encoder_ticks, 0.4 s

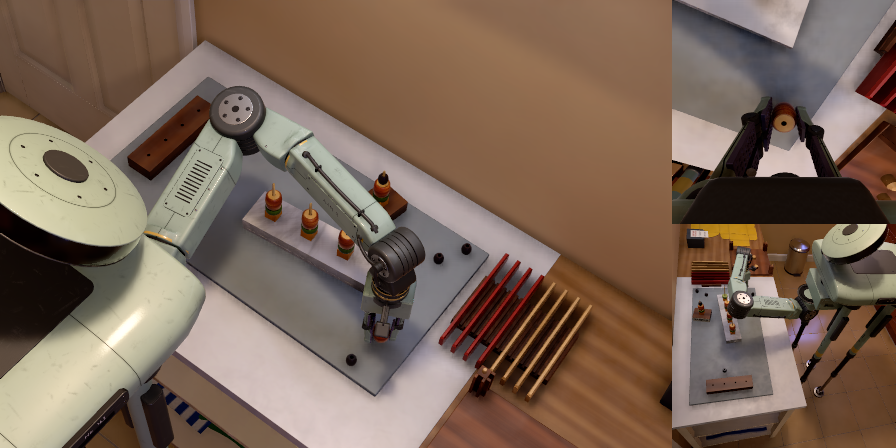R joints -16 106 84 119 -107 -87 -129, 518 -297 61, 0 0 -100, 44 -90 0, 29. Torso joints 592. Base. Camera -278 -679 1649, 48 30 -82, 60 -80 6
1865,3257,3007,3400,831,1058,579,29,592,0,0,2048

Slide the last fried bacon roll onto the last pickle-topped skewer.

1808,3299,2918,3321,755,974,682,27,592,0,0,2048
